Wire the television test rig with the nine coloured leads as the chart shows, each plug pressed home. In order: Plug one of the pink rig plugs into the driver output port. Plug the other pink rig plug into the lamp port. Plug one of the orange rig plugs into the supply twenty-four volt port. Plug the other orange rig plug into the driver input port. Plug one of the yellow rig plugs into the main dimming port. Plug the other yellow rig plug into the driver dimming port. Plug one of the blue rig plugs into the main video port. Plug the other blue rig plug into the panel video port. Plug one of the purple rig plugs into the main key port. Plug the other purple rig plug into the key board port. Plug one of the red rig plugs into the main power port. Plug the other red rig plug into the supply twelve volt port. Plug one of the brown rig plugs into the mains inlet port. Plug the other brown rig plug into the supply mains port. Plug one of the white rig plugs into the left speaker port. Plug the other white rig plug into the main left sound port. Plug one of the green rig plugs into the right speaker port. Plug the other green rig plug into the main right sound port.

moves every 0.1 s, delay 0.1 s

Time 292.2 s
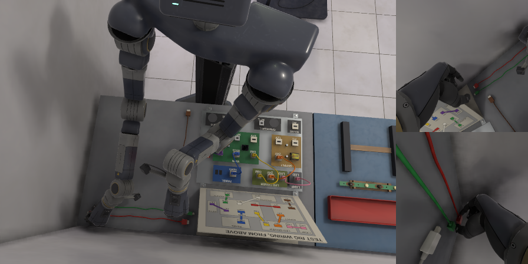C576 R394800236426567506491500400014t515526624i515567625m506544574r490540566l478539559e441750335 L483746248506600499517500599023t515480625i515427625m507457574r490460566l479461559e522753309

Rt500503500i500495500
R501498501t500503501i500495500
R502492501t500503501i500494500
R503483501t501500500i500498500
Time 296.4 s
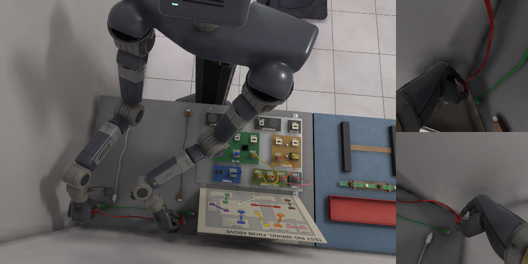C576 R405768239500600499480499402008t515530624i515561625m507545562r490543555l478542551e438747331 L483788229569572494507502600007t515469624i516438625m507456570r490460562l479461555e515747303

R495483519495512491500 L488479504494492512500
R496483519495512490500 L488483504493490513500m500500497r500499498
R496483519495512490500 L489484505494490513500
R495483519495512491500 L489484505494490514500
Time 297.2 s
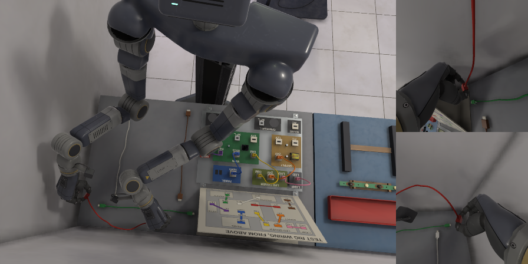C576 R401753255524595479444496417008t515530624i515561625m507545562r490543555l478542551e440752338 L471772233539592493476518596007t515469624i515438625m507456565r490459559l479460553e510745304

R496483519495512491500 L489484505493490513500
R496484517495511491500 L489485505494491514500
R498488513496508493500 L489485506494491514500
R499492509498505496500 L490485506493490514500
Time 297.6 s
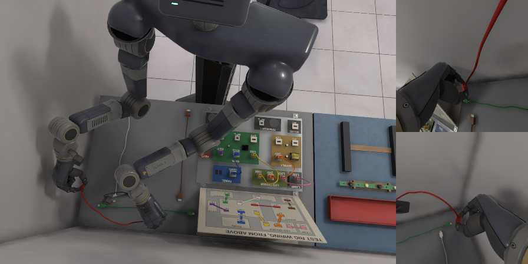C576 R399746262532588466430498429008t515530624i515561625m507545562r490543555l478542551e441753341 L465766235520597487459521589007t515469624i515438625m507456565r490459559l479460553e508744305

R500496505499503498500 L490485505493490514500
L489485506493491513500
L489485506493491513500
L489485506494491514500
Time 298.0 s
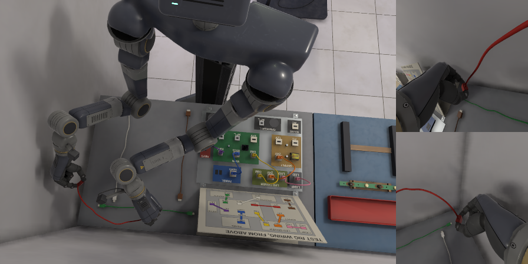C576 R399744264534586462426500433008t515530624i515561625m507545562r490543555l478542551e442753341 L459759236503597478442520579007t515469624i515438625m507456565r490459559l479460553e505742307

L489486506494491514500
L489486506493490514500
L489486506493490514500
L489486506493491514500
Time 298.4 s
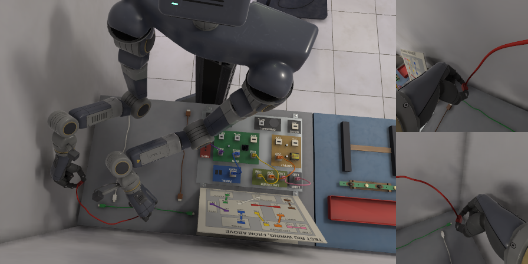C576 R399744264534586463426500433008t515530624i515561625m507545562r490543555l478542551e442753341 L452753238486593467427513567007t515469624i515438625m507456565r490459559l479460553e503741309

L489486506494491514500
L490487505494491513500
L492490504495493510500
L495493503497496506500
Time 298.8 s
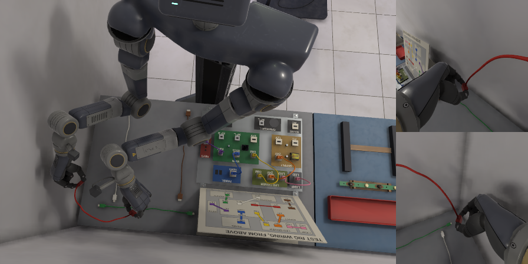C576 R399744264534586463426500433008t515530624i515561625m507545562r490543555l478542551e442753341 L446747240473585454417503555007t515469624i515438625m507456565r490459559l479460553e500739311

L499496502499498503500
hold
hold
hold
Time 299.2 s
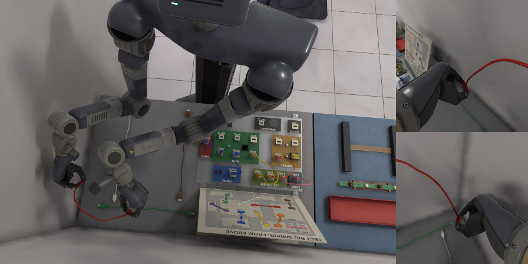C576 R399744264534586463426500433008t515530624i515561625m507545562r490543555l478542551e442753341 L445745241470582451414500552007t515469624i515438625m507456565r490459559l479460553e499739311

hold
hold
R502499500
L502500501
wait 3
B498501501
B493504504
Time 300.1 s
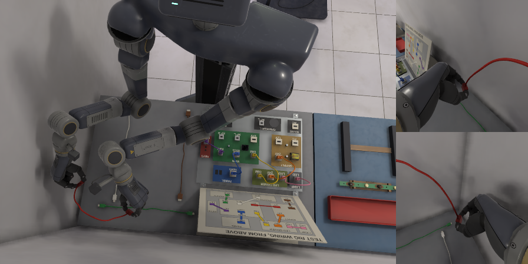C576 R399744264534586463426500433008t515530624i515561625m507545562r490543555l478542551e442753341 L445745241470582451414500552007t515469624i515438625m507456565r490459559l479460553e499739311

B486508509
B479513514
B472517518
B465520522
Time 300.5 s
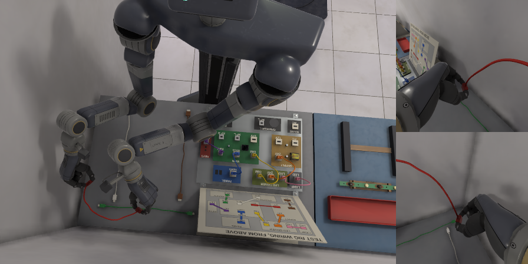C576 R409745265535586464428500430008t515530624i515561625m507545562r490543555l478542551e448753343 L456745243472582450413500549007t515469624i515438625m507456565r490459559l479460553e506739315

B459523526
L501499501499500500500 B454526529
B450528532
B446530535
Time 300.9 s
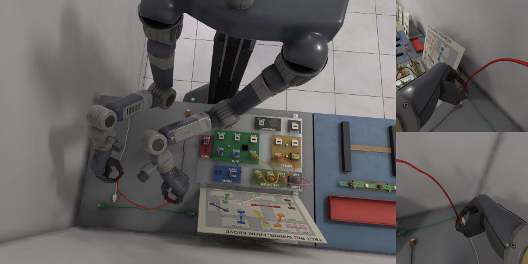C576 R435744271538586467434500425008t515530624i515561625m507545562r490543555l478542551e466753351 L484745253476582447409500541007t515469624i515438625m507456565r490459559l479460553e527739327

B443532537
B441533537
B440533538
B440533538
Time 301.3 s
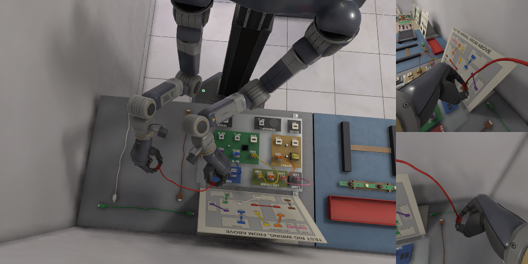C576 R470744281542586471443500418008t515530624i515561625m507545562r490543555l478542551e491753364 L521745269482582445405500531007t515469624i515438625m507456565r490459559l479460553e554739347

B441533537
B443532536
B446531535
B450529532
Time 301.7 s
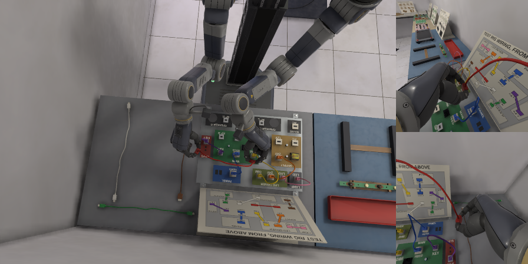C576 R504744296545586476453500412008t515530624i515561625m507545562r490543555l478542551e515753380 L555745289489582443402500520007t515469624i515438625m507456565r490459559l479460553e579739371

Lt500494499m500499500r499499499l500499499 B454526529
B459523526
B465520523
B471516519
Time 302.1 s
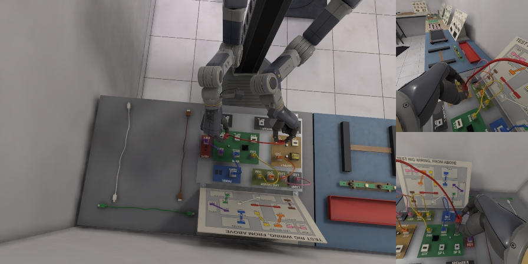C576 R529744310546586480461500408008t515530624i515561625m507545562r490543555l478542551e533753395 L580745307494581442401500511008t515470624i515438625m507456565r490458558l478459553e598739392

B478512514
B486509509
B493505504
hold
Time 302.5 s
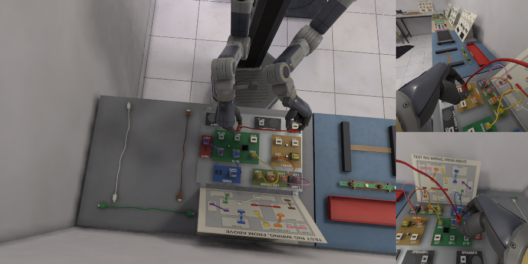C576 R539744316547586482465500406008t515530624i515561625m507545562r490543555l478542551e542753403 L591745316496581442400500507008t515470624i515438625m507455565r490458558l478459553e606739403

hold
hold
hold
hold
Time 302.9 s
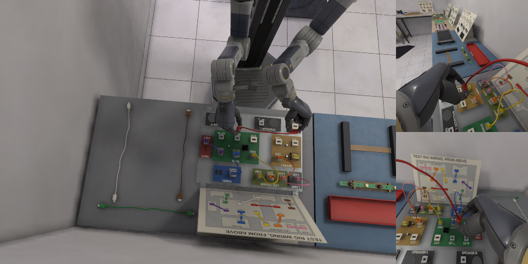C576 R538745316547586482465500406008t515530624i515561625m507545562r490543555l478542551e542753404 L590745316496582442400500507008t515470624i515438625m507455565r490458558l478459553e607739404

hold
hold
hold
hold
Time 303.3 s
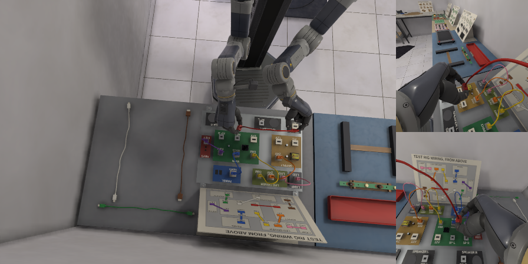C576 R539744316547586482465500406008t515530624i515561625m507545562r490543555l478542551e542753404 L590745316496582442400500507008t515470624i515438625m507455565r490458558l478459553e607739404

hold
hold
hold
R505496493i502488496 L501507501499500500500
R509492485t501512497i502489497 L501516501498500499500
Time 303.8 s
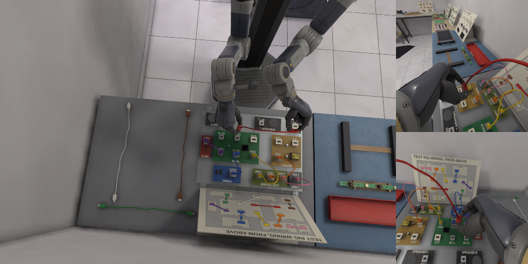C576 R539744316547586482465500407008t515530624i515561625m507545562r490543555l478542551e542753404 L590745316496581442400500507008t515470624i515438625m507455565r490458558l478459553e607739404

R510491482 L501528502496501498500t500495499i500505499m500500501r500500501l500501501
R509492483t501511497i502490497 L502538502494501498500
R506494491 L502544502494501497500
L501545502494501497500i501505499
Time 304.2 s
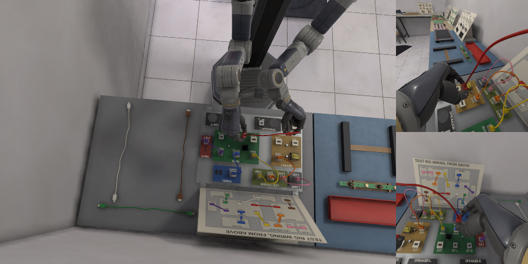C576 R543741308547586482465500406008t515530624i516561626m507545562r490543555l478542551e543750398 L591759316498578437400504508008t514469624i515437625m507456566r490458559l478460553e610744408

R501499501 L501543503495500498500m499500501r500500501l501500501
L502539502496500499500
L501534501i501506498
L501529501499500500500t501496499i501505499
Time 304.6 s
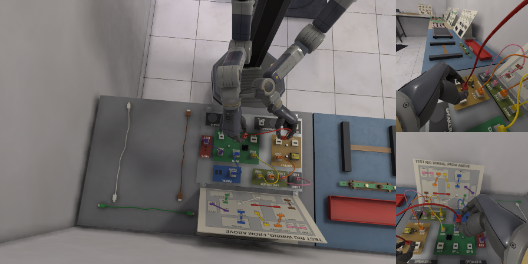C576 R543741308547586482465500406008t515530624i516561626m507545562r490543555l478542551e543749397 L591778316500573432401508508008t514469624i516437626m506456567r490458560l479460554e614748412

L501520501t501495499i501506499
L501512501i500504499
R501499502 L501505502t501496499
hold
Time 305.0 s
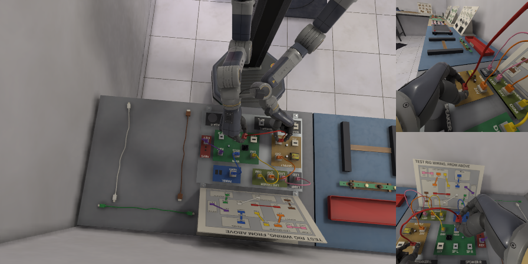C576 R543741308547586482465500406008t515530624i516561626m507545562r490543555l478542551e543749397 L591786316500573431401508508008t514470624i516437626m506456567r490458560l479460554e614748412

Rt502510498i501490497
hold
hold
L502501500500499499500
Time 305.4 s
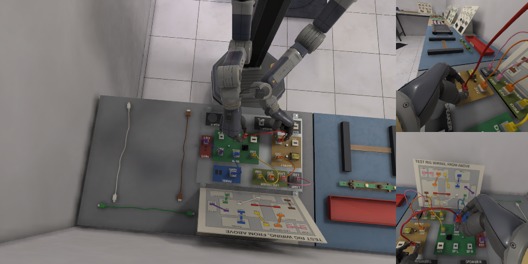C576 R543741308547586482465500406008t516530624i516561626m507545562r490543555l478542551e543749397 L591786316500573431401508508008t515470624i515437625m506456567r490458560l479460554e614748412

L502503500500497499500
L502505500
L501505501
L499502501
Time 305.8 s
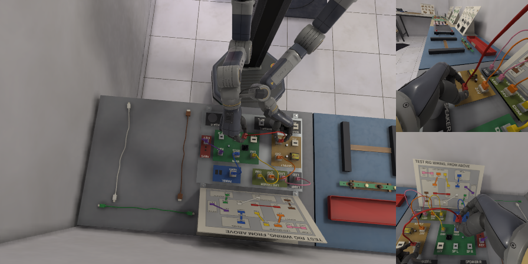C576 R543741308547586482465500406008t516530624i516561626m507545562r490543555l478542551e543749397 L592788316503573432401509505008t515470624i515437625m506456567r490458560l479460554e613747411

L497501501
Rt500510497 L498501501
L499501501
L502501501
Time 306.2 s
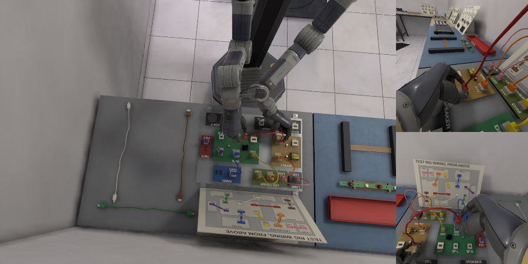C576 R543741308547586482465500406008t515530624i516561626m507545562r490543555l478542551e543749397 L591789316503573431401509505008t515470624i515437625m506456567r490458560l479460554e612746410

Rt501510497 L505501501t500495499i501505499
L504501501t500494498i501506498
L501501501t500495499r500500499l500500499
Lt500496499i500505499
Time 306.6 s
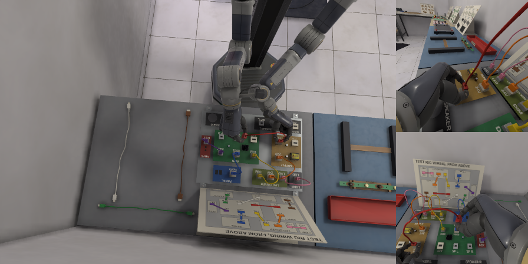C576 R543741308547586482465500406008t515530624i516561626m507545562r490543555l478542551e543749397 L591789316503573432401509505008t515469624i516438625m506456567r490458560l479460554e613747411

Li500504499
Lt500494499i500505499l501500500
Lt500495499i501504499r500500501
L501500501501500500500t500494499i501505499l500500501
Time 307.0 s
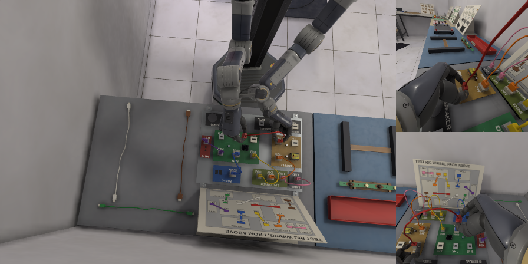C576 R543741308547586482465500406008t515530624i516561626m507545562r490543555l478542551e543749397 L591790316503573432401509505008t515469624i515438625m506456567r490458559l479460554e613747411

L501500501505500500500t500490497i501510497
L501500500509499500500t501486496i502514496m500500498r500499498l500499499
L501500500512499499500t501483495i502517494m500500497l501499498
L500501500512499499500t501481493i503520492r500499497
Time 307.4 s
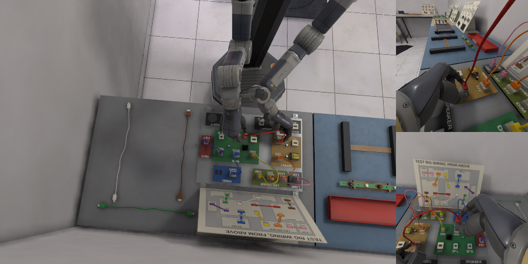C576 R543741308547586482465500406008t515530624i516561626m507545562r490543555l478542551e543749397 L591790316503579439401509505007t515469624i516438625m506455566r490458559l478459554e612745409

L500501500512499499500t502478492i504522491m500500498l500499498
L501502501512500499500t502475490i505525489r500499498
L501502501508500499500t502472489i504527488
Lt502471488i504529487
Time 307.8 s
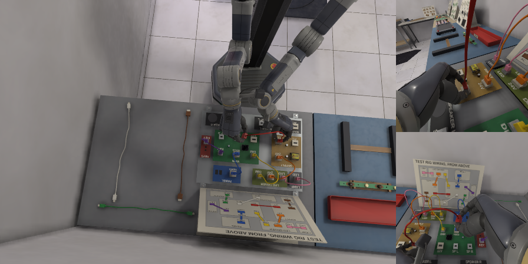C576 R543741308547586482465500406008t515530624i516561626m507545562r490543555l478542551e543749397 L591790316505588453401509506006t516468624i515438625m506455563r490457556l478458551e608740404

Lm500499499
hold
hold
L502503502
L502504502500502500500
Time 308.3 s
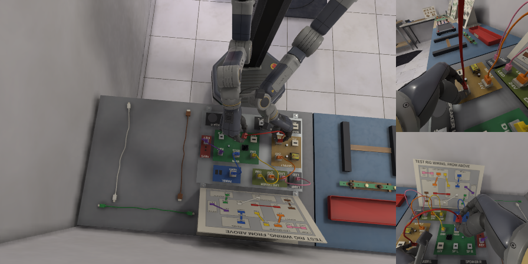C576 R543741308547586482465500406008t515530624i516561626m507545562r490543555l478542551e543749397 L591790316506589454401509506006t516468624i515438625m506455562r490457556l478458551e607739403

L502505502
L501506503501501499500
L501508503501501499500
L502509502
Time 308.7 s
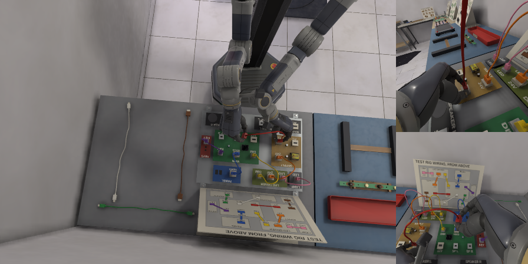C576 R543741308547586482465500406008t515530624i516561626m507545562r490543555l478542551e543749397 L591790316505588454401510508006t517468624i515438625m506455562r490457556l478458551e608740404

L502509502t500472488
L502509502
L502508502
hold
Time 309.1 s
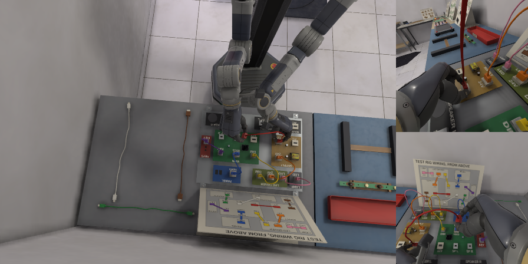C576 R543741308547586482465500406008t515530624i516561626m507545562r490543555l478542551e543749397 L591792316505588454401510509006t517467624i515438625m506455562r490457556l478458551e608740404

L502506502
hold
Lt498478492i504525490
L502503501t499492497i502510497
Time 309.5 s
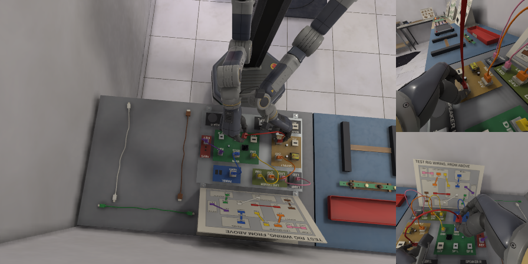C576 R543741308547586482465500406008t515530624i516561626m507545562r490543555l478542551e543749397 L591792316505588454401510509006t517467624i515438625m506455562r490457556l478458551e608740404

L501499500t500501500i497500500
L500497498t500502500i490498500
L500498500t501503500i497497499
L500495501t501503500i499496499
